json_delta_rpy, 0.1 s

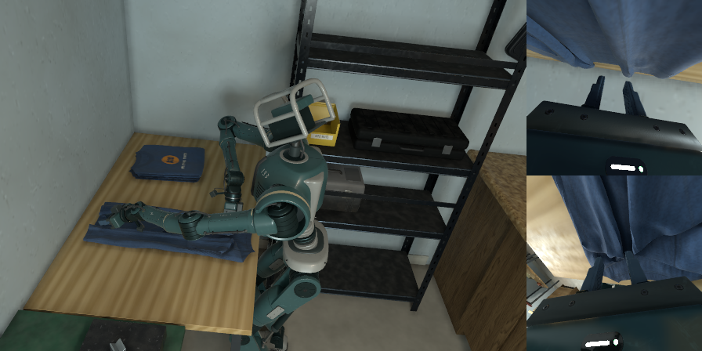R 243 -28 867, 1 41 -91, -3 -91 -41, 38. L 746 -7 854, 82 -24 -52, 29 96 0, 33. Base. Camera 111 1297 2025, 1 -83 -55, -99 -8 9

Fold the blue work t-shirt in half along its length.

{"right": {"position": {"x": 10.8, "y": -11.9, "z": 11.0}, "rotation": {"roll": -1.8, "pitch": -0.2, "yaw": 0.7}}, "left": {"position": {"x": -2.4, "y": 1.0, "z": 8.9}, "rotation": {"roll": 0.0, "pitch": 0.2, "yaw": 0.2}}}
